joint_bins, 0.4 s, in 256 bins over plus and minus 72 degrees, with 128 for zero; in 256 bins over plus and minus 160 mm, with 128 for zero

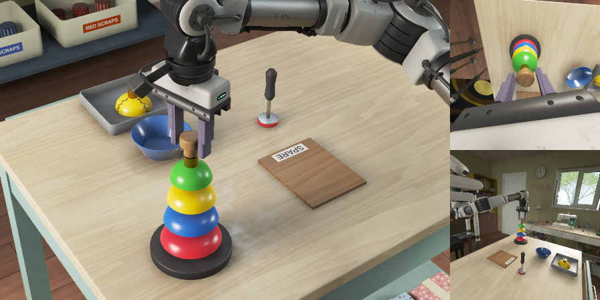R joints -1 105 -76 90 -75 103 -24, 593 389 228, 0 0 -100, 88 47 0, 43. Torso joints 658. Base. Camera -221 695 883, 72 -32 -61, -39 -92 2

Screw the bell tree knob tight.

128 129 127 128 129 127 46 100 128 128 128 128
